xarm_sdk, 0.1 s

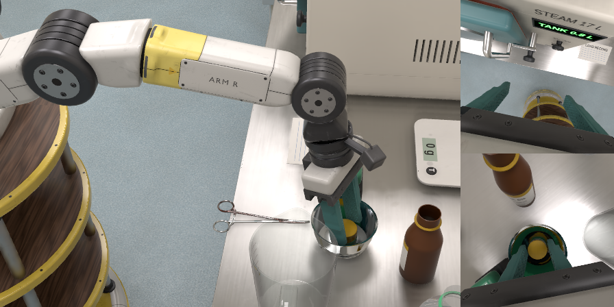R 851 -193 43, 20 -8 -98, -42 -91 -1, 42. L 638 256 245, 0 0 -100, 0 -100 0, 110. Camera 825 -883 861, -15 71 -69, 99 15 -6
right.set_servo_cartesian([851.1, -192.9, 42.5, -179.7, -12.3, -25.0])
right.set_gripper_position(324)
left.set_servo_cartesian([638.0, 256.5, 244.7, 180.0, 0.1, 0.0])
left.set_gripper_position(850)

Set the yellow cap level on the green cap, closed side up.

right.set_servo_cartesian([851.2, -192.4, 59.8, -179.7, -12.3, -25.0])
left.set_servo_cartesian([637.8, 256.3, 244.9, 180.0, 0.0, 0.0])
